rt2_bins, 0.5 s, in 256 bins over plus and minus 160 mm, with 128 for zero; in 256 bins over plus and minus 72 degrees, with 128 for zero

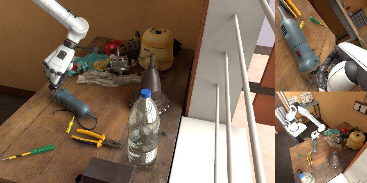R 508 78 828, -26 13 -96, -48 -88 1, 0, tips 25 60 152, 26 78 156, 9 62 97, -14 57 87, -30 57 78. Base. Camera 711 -999 1511, 14 81 -56, 99 -15 3

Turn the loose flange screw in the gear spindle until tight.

0 128 128 128 128 128 128 255 128 128 128 128 128 128 128 128 126 128 129 127 128 128 127 128 128 128
